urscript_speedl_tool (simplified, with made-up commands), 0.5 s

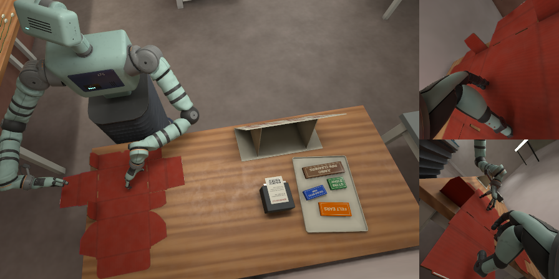R -722 992 251, 31 95 0, 95 -31 -1, 31, tips 12 9 91, 13 70 92, 5 36 62. L -403 1039 293, 0 100 1, 56 -1 83, 81, tips 13 11 103, 18 -89 104, 4 -89 104. Base. Camera 1053, -4 90 43, 100 4 0

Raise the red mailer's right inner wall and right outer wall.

right: speedl(in_tool([-0.044, -0.086, 0.114, -0.01, 0.03, -0.09]), a=5)
right: rq_move(155)
right: set_thumb([0.000, 0.000, 0.000])
right: set_index([0.000, 0.000, 0.000])
right: set_middle([0.000, 0.000, 0.000])
left: speedl(in_tool([0.001, 0.000, 0.008, 0.00, 0.00, 0.00]), a=5)
left: rq_move(0)
left: set_thumb([0.000, 0.000, 0.000])
left: set_index([0.000, 0.000, 0.000])
left: set_middle([0.000, 0.000, 0.000])
set_base([0.000, 0.000, 0.000])
